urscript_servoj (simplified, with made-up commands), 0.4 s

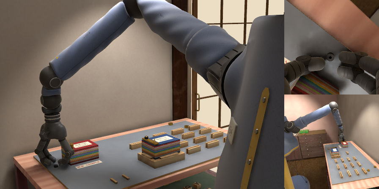R joints -37 123 -1 97 -45 21 142, 635 -729 21, 0 0 -100, 91 -43 0, 22, tips 0 -23 158, 15 21 160, -15 21 160. Torso joints 618. Base. Camera 381 585 552, -7 -98 -20, -100 8 -2
servoj([-0.6437, 2.1456, -0.0096, 1.6963, -0.7902, 0.3590, 2.4806])
rq_move(219)
set_thumb([0.000, -0.023, 0.158])
set_index([0.015, 0.021, 0.160])
set_middle([-0.015, 0.021, 0.160])
set_torso([0.618])
set_base([0.000, 0.000, 0.0000])

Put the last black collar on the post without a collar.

servoj([-0.6637, 2.1386, -0.0017, 1.6950, -0.7796, 0.3458, 2.4819])
set_index([0.015, 0.022, 0.160])
set_middle([-0.015, 0.020, 0.160])
set_base([0.000, 0.000, -0.0002])
